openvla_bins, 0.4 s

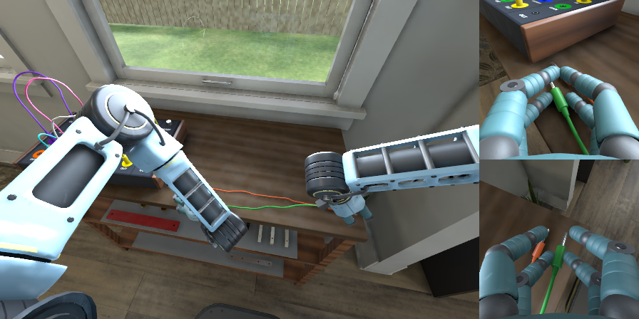R 282 119 496, 60 41 69, 25 73 -64, 23, tips 19 -20 131, 19 19 131, -19 12 133, -19 -13 134. L -166 96 597, -64 -29 72, 74 -50 45, 0, tips 18 7 132, 19 -7 132, -19 -16 131, -19 16 131. Base. Camera 537, 0 -67 -75

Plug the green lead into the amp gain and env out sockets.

128 128 128 128 128 128 53 128 128 128 128 128 128 128 128 128 128 128 128 128 128 128 128 128 128 0 128 124 125 128 135 124 128 137 125 128 119 125 128 128 128
